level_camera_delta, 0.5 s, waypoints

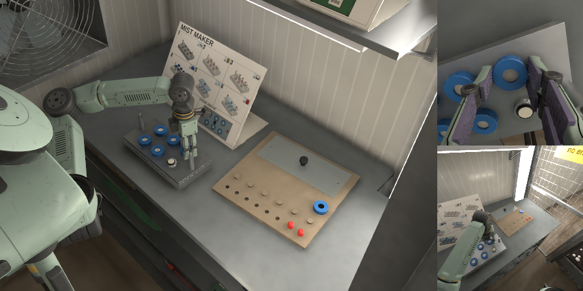R -106 1009 986, 0 100 0, 43 0 -90, 42. Camera 1074, 0 71 70, 100 0 0

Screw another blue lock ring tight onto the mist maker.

R502500500500627500494
